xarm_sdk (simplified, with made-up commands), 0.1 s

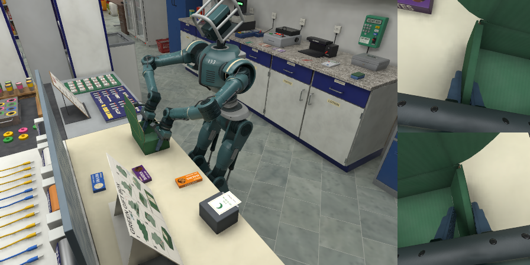R 499 -109 41, 46 -1 -89, -2 -100 1, 31. L 494 100 26, 45 -1 -89, -3 -100 0, 10. Base. Camera 894 1282 906, -41 -73 -54, -87 50 -1
right.set_servo_cartesian([499.5, -108.9, 41.0, 179.4, -27.2, -0.6])
right.set_gripper_position(239)
left.set_servo_cartesian([493.8, 100.5, 25.9, 179.9, -26.8, -1.6])
left.set_gripper_position(75)
base.move(0.0, 0.0, 0.0)

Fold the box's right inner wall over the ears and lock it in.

right.set_servo_cartesian([499.9, -114.1, 34.0, 179.3, -26.8, -0.1])
right.set_gripper_position(84)
left.set_servo_cartesian([495.6, 102.8, 15.0, 179.7, -27.4, -1.6])
left.set_gripper_position(69)
base.move(0.0, 0.1, 0.0)
